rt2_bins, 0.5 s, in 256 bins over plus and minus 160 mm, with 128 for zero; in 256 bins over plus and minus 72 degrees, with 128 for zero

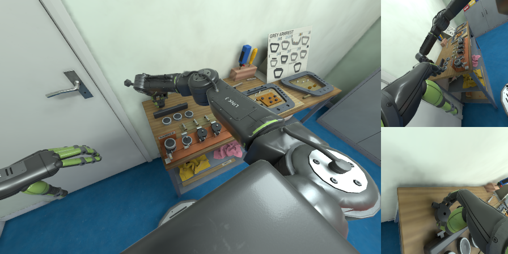R 678 -167 43, -1 -1 -100, 66 -75 0, 41, tips 15 20 124, 24 77 125, 5 76 125, -10 40 61, -21 39 55. L 335 171 196, 10 -29 -95, -33 89 -31, 96, tips 15 12 123, 21 -106 124, 4 -106 125, -13 -107 122, -28 -104 102. Base. Head -30 52. Camera 89 -35 552, 53 -31 -79, -50 -87 0

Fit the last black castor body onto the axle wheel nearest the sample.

0 74 125 179 129 128 183 185 127 121 133 129 132 130 128 132 130 128 128 126 127 129 126 128 128 128 128 128 128 0 128 128 128 128 128 128 128 128 128 128 128 128 128 128 128 128 128 128 128 128
